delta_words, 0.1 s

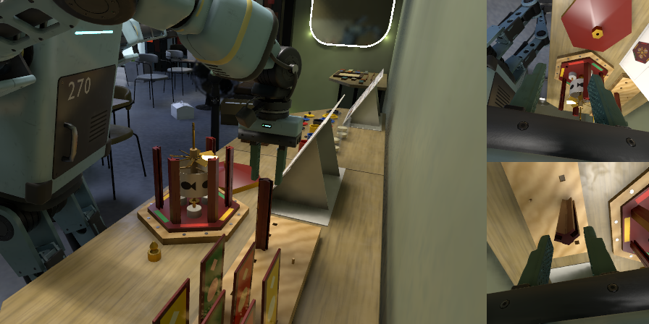R 57 273 618, 0 100 -1, -93 0 37, 37. L -65 148 1160, -17 91 -39, 91 -1 -41, 50. Base. Camera 468, 2 37 93, 100 -4 0

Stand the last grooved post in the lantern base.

R down 13 L right 0 B500500500
